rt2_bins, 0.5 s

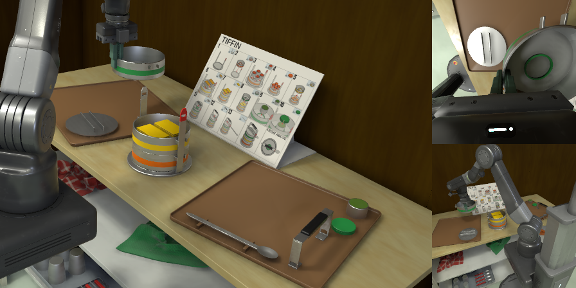R 521 307 968, 0 0 -100, 99 -13 0, 5. Base. Camera -431 -1011 1552, 65 60 -46, 71 -69 10

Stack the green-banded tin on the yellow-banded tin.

0 97 43 162 129 129 138 254 128 128 128
